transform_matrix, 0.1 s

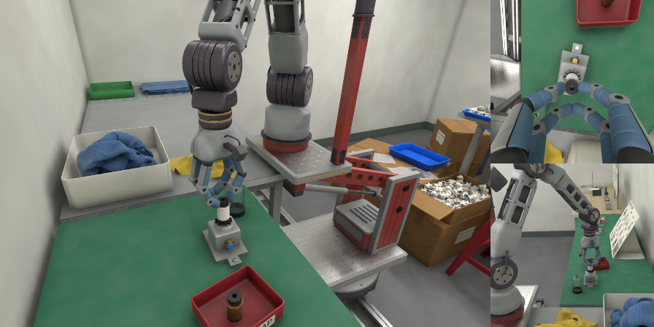R 651 316 117, 0 0 -100, 97 22 0, 16, tips 19 -16 146, 18 16 146, -18 6 143, -18 -5 142. Camera 798 779 433, -36 -81 -45, -92 40 1
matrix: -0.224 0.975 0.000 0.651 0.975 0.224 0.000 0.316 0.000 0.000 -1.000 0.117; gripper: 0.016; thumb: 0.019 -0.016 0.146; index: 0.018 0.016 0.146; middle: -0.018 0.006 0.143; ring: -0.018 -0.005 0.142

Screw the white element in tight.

matrix: 0.310 0.951 0.000 0.641 0.951 -0.310 0.000 0.317 0.000 0.000 -1.000 0.117; gripper: 0.001; thumb: 0.019 -0.001 0.140; index: 0.018 -0.004 0.137; middle: -0.018 -0.005 0.137; ring: -0.018 0.005 0.137
